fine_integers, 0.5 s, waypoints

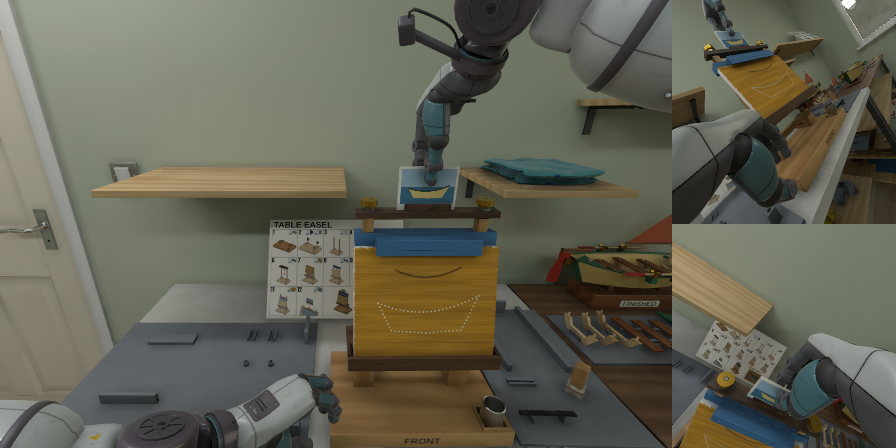R 758 -156 1293, 5 2 -100, 100 -5 5, 2, tips 21 46 153, 34 67 156, 9 69 154. L 613 34 892, 38 -37 -85, -60 60 -53, 38, tips 22 -29 154, 34 -87 155, 9 -87 155. Base. Head 0 20. Camera 242 0 1389, 94 0 -34, 0 -100 0
75827,-15607,129347,22584,21494,839,189,2140,4600,15347,3394,6732,15550,944,6926,15417,61255,3393,89191,-10819,26083,-7428,3790,2176,-2896,15367,3405,-8704,15483,907,-8747,15460,0,0,0,7,3503

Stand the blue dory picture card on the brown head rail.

75881,-15562,129312,22585,21496,834,2188,2128,3499,15346,3392,8242,15548,945,8041,15418,61283,3425,89182,-10820,26084,-7427,3776,2161,-2908,15366,3403,-8628,15483,895,-8794,15510,0,0,1,-17,3513
